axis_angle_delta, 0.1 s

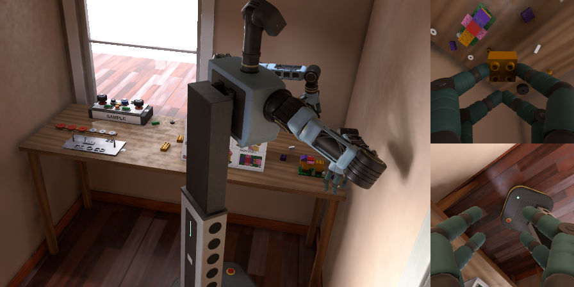R 333 -252 1001, 0 0 -100, -95 -32 0, 46, tips 19 -31 131, 19 31 131, -19 31 131, -19 -30 131. L 537 167 1075, 15 2 -99, -11 99 0, 24, tips 19 20 130, 19 -20 130, -19 -5 126, -19 5 126. Base. Camera -703 -1118 1904, 43 75 -50, 88 -47 5

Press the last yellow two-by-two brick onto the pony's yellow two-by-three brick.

right position: 0.0 0.0 0.0; gripper: 4.6; thumb: 0.0 0.0 0.0; index: 0.0 0.0 0.0; middle: 0.0 0.0 0.0; ring: 0.0 0.0 0.0
left position: 1.7 -6.1 -3.1; rotation: 0.00 -0.03 -1.00 17.5; gripper: 1.0; thumb: -0.1 -3.0 -1.4; index: 0.0 4.5 -3.1; middle: 0.0 2.9 -2.2; ring: 0.0 -2.9 -2.2
base: 0.0 0.0 0.0
